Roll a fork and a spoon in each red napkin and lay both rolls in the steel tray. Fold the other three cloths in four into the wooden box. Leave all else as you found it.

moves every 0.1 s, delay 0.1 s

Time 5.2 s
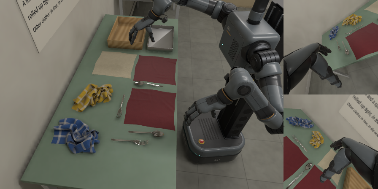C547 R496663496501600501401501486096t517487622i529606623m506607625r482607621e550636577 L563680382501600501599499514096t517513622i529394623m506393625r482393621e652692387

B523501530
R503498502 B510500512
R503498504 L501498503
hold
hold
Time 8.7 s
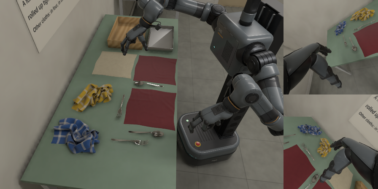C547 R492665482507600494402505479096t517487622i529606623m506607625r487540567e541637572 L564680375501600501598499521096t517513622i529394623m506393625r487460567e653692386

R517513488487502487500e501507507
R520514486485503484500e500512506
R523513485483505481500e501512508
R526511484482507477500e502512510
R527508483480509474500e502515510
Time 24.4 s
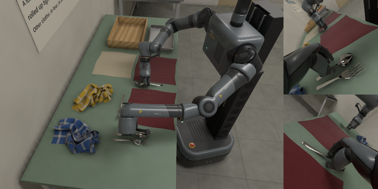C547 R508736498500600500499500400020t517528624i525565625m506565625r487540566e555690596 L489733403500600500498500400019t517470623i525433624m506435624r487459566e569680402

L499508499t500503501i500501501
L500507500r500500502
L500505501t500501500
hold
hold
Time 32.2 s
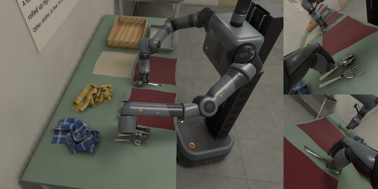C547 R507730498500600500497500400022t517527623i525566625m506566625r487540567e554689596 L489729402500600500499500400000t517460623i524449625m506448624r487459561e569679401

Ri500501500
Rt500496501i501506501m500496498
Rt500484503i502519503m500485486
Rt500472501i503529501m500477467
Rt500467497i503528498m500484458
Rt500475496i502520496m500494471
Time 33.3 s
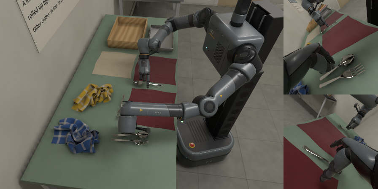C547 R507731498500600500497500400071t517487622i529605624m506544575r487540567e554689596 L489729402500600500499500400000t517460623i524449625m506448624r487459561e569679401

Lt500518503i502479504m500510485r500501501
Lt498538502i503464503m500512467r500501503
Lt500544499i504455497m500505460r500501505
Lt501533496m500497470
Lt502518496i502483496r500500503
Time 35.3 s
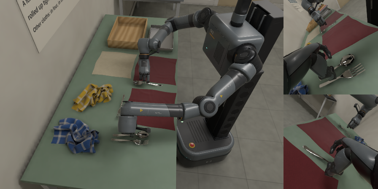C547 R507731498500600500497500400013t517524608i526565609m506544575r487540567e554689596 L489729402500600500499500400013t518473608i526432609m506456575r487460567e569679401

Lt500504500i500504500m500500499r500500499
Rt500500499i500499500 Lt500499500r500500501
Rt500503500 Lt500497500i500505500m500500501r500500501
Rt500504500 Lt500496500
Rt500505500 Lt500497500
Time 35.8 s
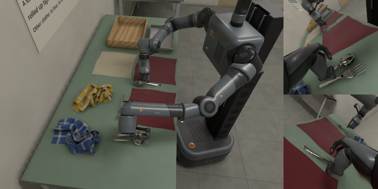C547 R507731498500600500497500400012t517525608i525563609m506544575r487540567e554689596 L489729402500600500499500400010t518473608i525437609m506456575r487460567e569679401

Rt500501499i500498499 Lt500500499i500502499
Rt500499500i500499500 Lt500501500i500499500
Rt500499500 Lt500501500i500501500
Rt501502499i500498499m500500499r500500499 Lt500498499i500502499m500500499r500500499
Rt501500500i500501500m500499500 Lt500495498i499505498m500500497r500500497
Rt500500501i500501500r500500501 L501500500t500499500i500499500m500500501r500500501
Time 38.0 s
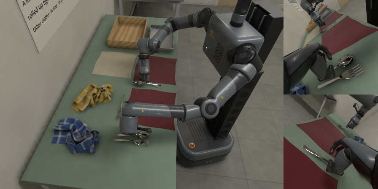C547 R507731498500600500497500400007t517530608i525563609m506544575r487540567e554689596 L491730403500600500499500400007t517470607i525437609m506456575r487460567e571681400

L501501500
R499500500
L501500500
hold
L502500500
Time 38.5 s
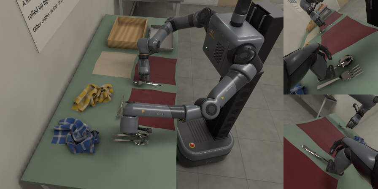C547 R507731498500600500497500400007t517530608i525563609m506544575r487540567e554689596 L491730403500600500499500400007t517470607i525437609m506456575r487460567e572682400

hold
L501501500
hold
hold
hold
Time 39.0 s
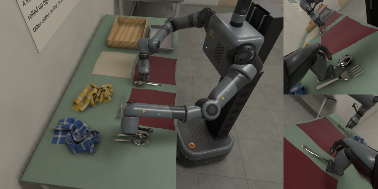C547 R507731498500600500497500400007t517530608i525563609m506544575r487540567e554689596 L491730403500600500499500400007t517470607i525437609m506456575r487460567e572682400

R499501501 L500501500
R497503501500501500500 L500503499
R495506501500503500500 L499506498500499500500
R494508501500503500500 L499508498500498500500
R495509501500503500500 L499509499500498500500
R497509501 L499509499500498500500
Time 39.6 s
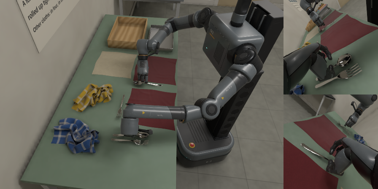C547 R504733498500600500493500400007t517530608i525563609m506544575r487540567e554690595 L491733402500600500501500400007t517470607i525437609m506456575r487460567e572683400

R498509500 L500510500
R499509500 L500510500
R500508500 L500508500
R500506500 L500505500
R500503500 L500503500
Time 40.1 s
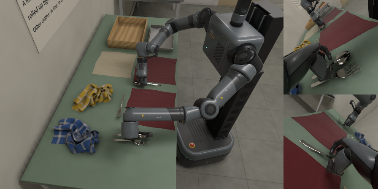C547 R504738499500600500492500400007t517530608i525563609m506544575r487540567e555691595 L491738402500600500502500400007t517470607i525437609m506456575r487460567e571684401

hold
hold
hold
R501501500 L500501500
R501502500
hold
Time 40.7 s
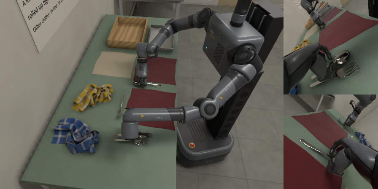C547 R504739499500600500492500400007t517530608i525563609m506544575r487540567e555691595 L491739402500600500502500400007t517470607i525437609m506456575r487460567e571683402

L500500500
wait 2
Rt500504500i499496501 Lt500495500i500504500
hold
Rt500504500i499495500 Li500505500
Rt500503500i499494500 L500500500t500498500i500505500
Rt500503500i499494500 Lt500498500i500505500
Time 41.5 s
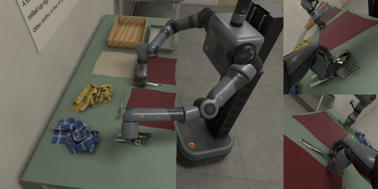C547 R504739499500600500492500400001t517534608i525558609m506544575r487540567e555692595 L491739402500600500502500400000t518466607i525442609m506456575r487460567e571683402

Rt500503500i499494500 Lt500498500i500505500
Rt501500499i500499499 Lt500497500i500505500
Rt501502498i500498498m500500498r500500499 Lt500501500i500502500
Rt501504497i500496496m500500497r500500497 Lt500498499i500501499
Rm500500497 Lt501496497i500503497m500500497r500500497
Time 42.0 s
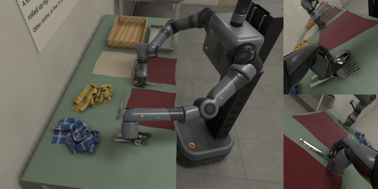C547 R504739499500600500492500400000t517535608i525554609m506544575r487540567e555692595 L491739402500600500502500400000t517465608i524447609m506456575r487460567e571683402

Rt500503499i500497499m500500497r500500497
Rm500500497r500500497 Lt501495498i500504498m500500497r500500497
Rm500500497r500500497 Lm500500497r500500497
Rt500503499m500500497r500500497 Lm500500497r500500497
Lm500500497r500500497
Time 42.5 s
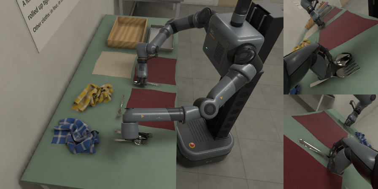C547 R504739498500600500492500400000t517536607i524552608m506544569r487540561e555692595 L491739402500600500502500400000t517464607i524448608m506456570r487460562e571683402

R500500500m500500497r500501499 L500499500m500500497r500500497
R500499500 L500498500
R500496500 L500496500m500500497r500499498
R500493500 L500493500
R500492500t501504499i500497499r500501499 L500492500
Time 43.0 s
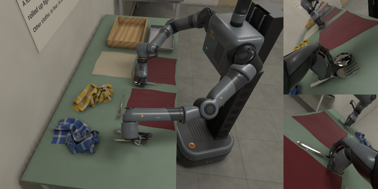C547 R504738498500600500492500400000t517537607i524552608m506544566r487541560e555691595 L491738402500600500502500400000t517463607i524448608m506456566r487459558e571683401

R500492500 L500492500i500503499m500499498r500499499
R500492500t501503499 L500492500
R500492500 L500492500
R500492500 L500492500
R500492500 L500492500m500500502r500500501
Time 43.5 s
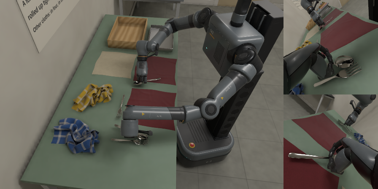C547 R504734498500600500492500400000t517537607i524551609m506544566r487542559e554690595 L491734402500600500502500400000t517463607i524449608m506455563r487458557e572682400

R501493500 L501494500
R501495500 L501495501
R500497500 L500497501
L500498500
hold
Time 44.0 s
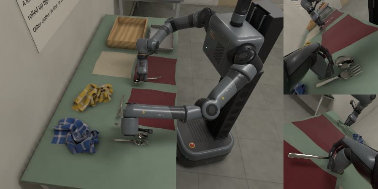C547 R504731498500600500492500400000t517537607i524551609m506544566r487542559e554689595 L491731402500600500502500400000t517463607i524449608m506455565r487458558e572682400

hold
hold
R501499503500504500500 L501499504500497500500
R501497507500509500500 L501497508500493500500
R501495512500513500500 L502494513500488500500
R501495515500516500500 L504493516500485500500
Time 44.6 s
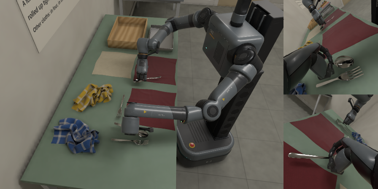C547 R504731500500600500486500401000t517537607i524551609m506544566r487542559e555689597 L491731404500600500507500400000t517463607i524449608m506455565r487458558e574684399

R502495516500517501500 L504493518500484500500
R502495516500517501500 L503493518500484500500e520513493
R501497515500518500500 L503495518501484500500
R501499515500518500500 L504498517501484500500
R501500516500517500500 L503500518500484500500
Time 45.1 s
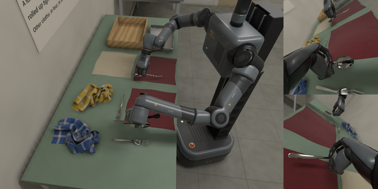C547 R504728509500600500452500412000t517537607i524551609m506544566r487542559e565689605 L493727414500600500539500408000t517463607i524449608m506455565r487458558e586694395

R502501516500517500500 L503501518500484500500
R501501516500518500500 L504501519501484500500
R501502516500518500500 L504502518500484501500
R501502516500518500500 L503502518500484501500
R502501515501517500500 L503502518500484500500
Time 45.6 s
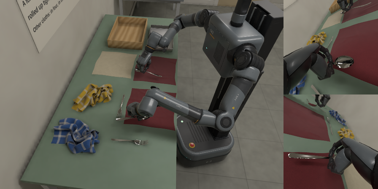C547 R505729518500600499426500433000t517537607i524551609m506544566r487542559e574691609 L494728424500600500565500424000t517463607i524449608m506455565r487458558e594701397

R502501515501517500500 L503502518500484500500
R501502516500518500500 L503502518500484500500
R501502516500518500500 L503501518500484500500
R502502516500517500500 L504502518500484500500
R502502515501517500500 L504502518500484500500
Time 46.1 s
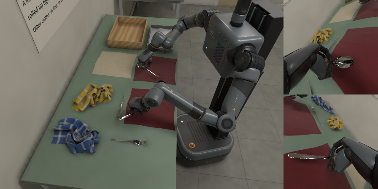C547 R506730526500600499408500461000t517537607i524551609m506544566r487542559e581694610 L496729434500600500585500447000t517463607i524449608m506455565r487458558e598707401

R501501515501517500500 L503502518500484500500
R501501515500518500500 L503502518500483501500
R501502516500518500500 L503502518500483500500
R502502516501517500500 L503502518500484500500
R502501516501517500500 L503502518500484500500
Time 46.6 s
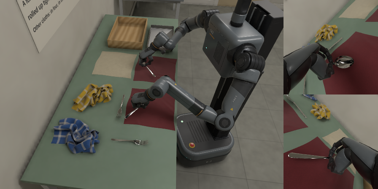C547 R506731534500600499401500490000t517537607i524551609m506544566r487542559e585697609 L497730442500600500596500473000t517463607i524449608m506455565r487458558e600711406

R502502515500518500500e503505497 L504502518500484500500
R501502515500518500500e502505497 L503502518500484500500
R501501516501517500500 L503502518500484500500
R501501515501517500500 L503502518500484500500
R501502514500518500500 L503502517500484500500
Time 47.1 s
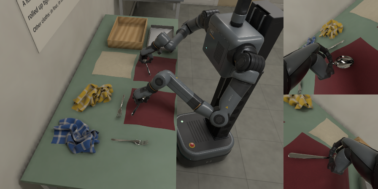C547 R507731543500600500403500526000t517537607i524551609m506544566r487542559e587701606 L499731453500600500600500507000t517463607i524449608m506455565r487458558e598717418

R501503514500517500500 L503502516500485500500
R501504511501512499500 L502504512500489500500
R501505506501506499500 L501506507499494500500
R501507502500502500500 L501508503
R500508501 L501508501500500500500
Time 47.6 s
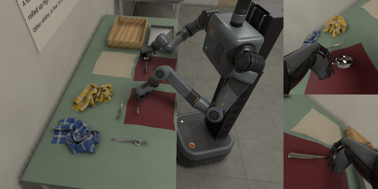C547 R507733549500600500411500546000t517537607i524551609m506544566r487542559e588704604 L500733459500600500596500526000t517463607i524449608m506455565r487458558e597718424

R500509500 L500508500
R500508500 L500509500
R500507500 L500507500
R500505500 L500505500
hold
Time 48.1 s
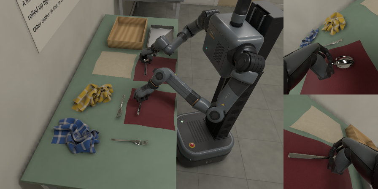C547 R507738549500600500411500546000t517537607i524551609m506544566r487542559e590704604 L500737460500600500596500526000t517463607i524449608m506455565r487458558e598719424

hold
hold
Rt500502499i500498499 Lt500498499i500501499
Rt500500501i500499500 Lt501500500i500501500
Rt500499500i500501500 Lt500501500i500499500
Rt500498500i500502500 Lt500502500i500498500
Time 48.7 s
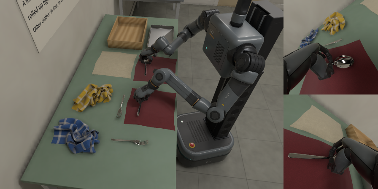C547 R507738549500600500411500546000t517537607i524551609m506544566r487542559e590704604 L500738460500600500596500526000t517463607i524449608m506455565r487458558e598719424

Rt500497500i500503500 Lt500503500i500497500
Rt500496500i500504500 Lt500503500i500497500
Rt500492501i501510500m500500504r500499503 Lt500507500i501490500m500501504r500501503
Rt501495500m500500506r500499505 Lt500505500m500501506r500501505
Rm500500506r500499505 Lm500501507r500501506
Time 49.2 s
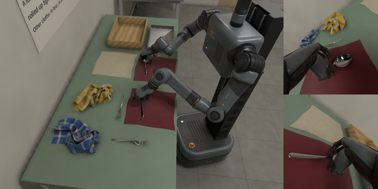C547 R507738549500600500411500546005t517530608i525560609m506544568r487541561e590704604 L500738460500600500596500526004t517469607i525441608m506456568r487459560e598719424

Rm500500505r500499504 Lm500500505r500501505
Rr500499503 Lm500500503
Rr500500502 Lm500500502r500500502
hold
Lr500500501
hold
R500498500 L501498500
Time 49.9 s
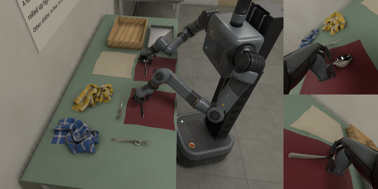C547 R507738549500600500411500546008t517529607i525563609m506544574r487540566e590704604 L500738460500600500596500526008t517471607i525437608m506456575r487460567e598719424

R501494500 L501494500
R501489500 L500490500
R500485500e494496501 L500485500
R499484496 L500483497
R497485491 L499484493
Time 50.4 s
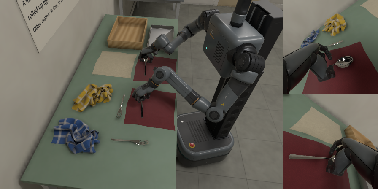C547 R507733549500600500411500546008t517529607i525563609m506544574r487540566e588703604 L500733459500600500597500526008t517471607i525437608m506456575r487460567e596718424

R493488480500498500500 L497487486
R488491469500496500500 L495491478
R485494462500496500500 L494493471
R484495458500496500500 L494494469
R484495457500495500500 L495494469
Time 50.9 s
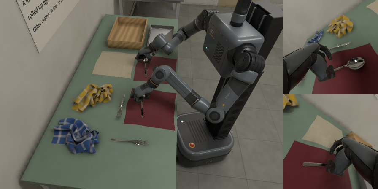C547 R502728534500600500409500542008t517529607i525563609m506544574r487540566e573707593 L498727449500600500596500526008t517471607i525437608m506456575r487460567e596716419

R485495458500495500500e468501472 L495494469
R485495458500495500500e470498471 L494493469
R484495458500495500500e473498469 L494493469
R484495458499495500500e475497468 L494494469
R485495458499495500500e477496468 L495494469
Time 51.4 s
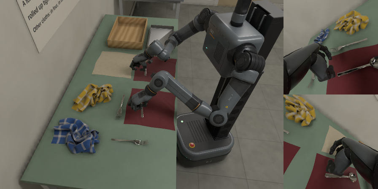C547 R493726511500600501406500533008t517529607i525563609m506544574r487540566e557707576 L495724432500600500596500526008t517471607i525437608m506456575r487460567e596714413

R485494458499495500500e478494468 L495493470
R485494458499496500500 L494493470
R484495459500496501500 L494494469
R484496459500495501500 L494494469
R485498461499495501500 L494495472
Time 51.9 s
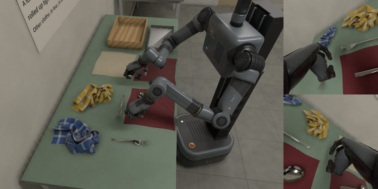C547 R485723488500600501403500526008t517529607i525563609m506544574r487540566e546702557 L492720415500600500597500526008t517471607i525437608m506456575r487460567e595710407

R487501464499496500500 L495497474500499500500
R487505467499497500500 L495499476500498500500
R487508469499497501500 L494500479500497501500
R488509470500496501500 L494501479500497501500
R488509471500496500500e494488478 L494501479500497500500
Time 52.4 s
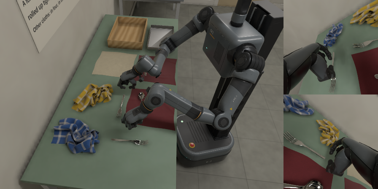C547 R477725469500600501402500519008t517529607i525563609m506544574r487540566e542697542 L489720402500600501596500529008t517471607i525437608m506456575r487460567e594707404

R488510471499497500500e495487477 L494501479499497500500
R488510471499497501500 L494501479499497500500
R490509474499497501500 L495501482500498500500
R492506480499498500500 L497501486500498500500
R495504488 L498500491
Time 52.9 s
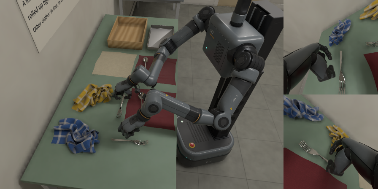C547 R471730454500600501401500513008t517529607i525563609m506544574r487540566e541690529 L486721391500600500594500534008t517471607i525437608m506456575r487460567e592705402

R497502495499499501500
hold
hold
R500500501500500500500
hold
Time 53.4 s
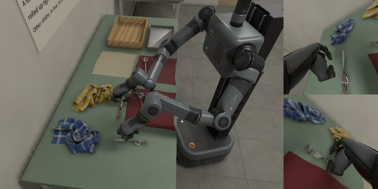C547 R470731452500600500401500512008t517529607i525563609m506544574r487540566e541690528 L485720389500600500594500534008t517471607i525437608m506456575r487460567e592704402

hold
R500502500
R500505500500501500500
R500509501
R499512501500501500500
R498513501500502500500
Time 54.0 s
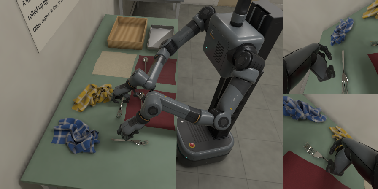C547 R470733452500600500401500513008t517529607i525563609m506544574r487540566e541690527 L485720389500600500594500534008t517471607i525437608m506456575r487460567e592704402

R499512501500502500500
R499510501
R499507501500501500500
R500504500
hold
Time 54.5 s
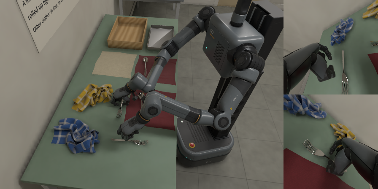C547 R469739453500600500401500515008t517529607i525563609m506544574r487540566e543691526 L485720389500600500594500534008t517471607i525437608m506456575r487460567e592704402

hold
hold
R500502501
R500504501
R500504500
hold
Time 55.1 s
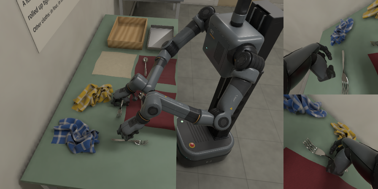C547 R469740453500600500401500516008t517529607i525563609m506544574r487540566e543692526 L485720389500600500594500534008t517471607i525437608m506456575r487460567e592704402

hold
hold
Rt500505500i500495500
hold
Ri500495500
Rt500502500i500495500
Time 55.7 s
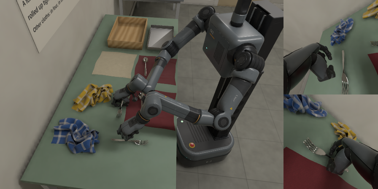C547 R469741452500600500401500516002t518533607i525559609m506544574r487540566e543692525 L485720389500600500594500534008t517471607i525437608m506456575r487460567e592704402

Rt500502500i500495500
Rt500503500i500495500
Rt500504500i500495500
Rt500501499i500498498
Rt501503498i500497497m500500498r500500498
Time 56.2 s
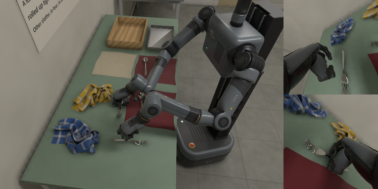C547 R469740452500600500401500516000t517535608i524553610m506544574r487540566e543692525 L485720389500600500594500534008t517471607i525437608m506456575r487460567e592704402

Rm500500497r500500497
Rt501505498i500496499m500500497r500500497
Rm500500497r500500497
Rm500500497r500500497
Ri500496498m500500497r500500497
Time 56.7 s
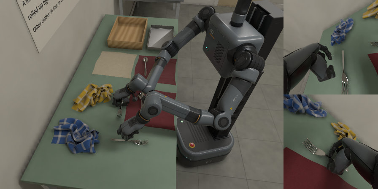C547 R469740452500600500401500516000t518535608i524553609m506544570r487540562e543692525 L485720389500600500594500534008t517471607i525437608m506456575r487460567e592704402

hold
R500500500m500500497r500501497
R500498500
R500495500m500500497r500501498
R500493500
R500492500i500497498m500501498r500501499
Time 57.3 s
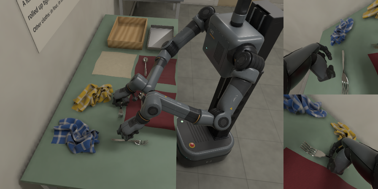C547 R469739452500600500401500516000t517536607i524552609m506544565r487542558e543691526 L485721389500600500594500534008t517471607i525437608m506456575r487460567e592704402

R500491500
R500491500
R500492501
R500492501i500497499m500500501r500500501
R500491500
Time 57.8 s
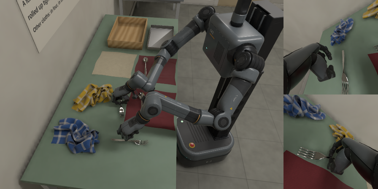C547 R469735453500600500401500516000t517536607i524552609m506545564r486542557e542691526 L485720389500600500594500534008t517471607i525437608m506456575r487460567e592704402

R500492499
R501494500t501504498m500500502
R501497500
hold
hold
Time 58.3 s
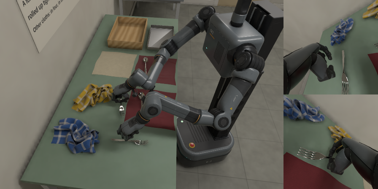C547 R469732453500600500401500516000t517536607i524552609m506545566r487542558e542690526 L485720389500600500594500534008t517471607i525437608m506456575r487460567e592704402

hold
hold
R502498504
R504497510500501500500 L500500500500499500500
R506496516500502500500e498506517
R507495519500503500500 L500499501500498500500
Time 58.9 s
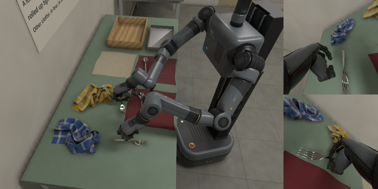C547 R471731456500600500401500517000t517536607i524552609m506545566r487542558e541692531 L485721389500600500594500535008t517471607i525437608m506456575r487460567e592704402

R509495521500503500500
R509494521500502500500e498506522 L500500500500498500500
R508494520500502500500e497503522
R508495520500503500500e497501521 L500500500500499500500
R509495521500503499500e499503520 L500500500500498501500
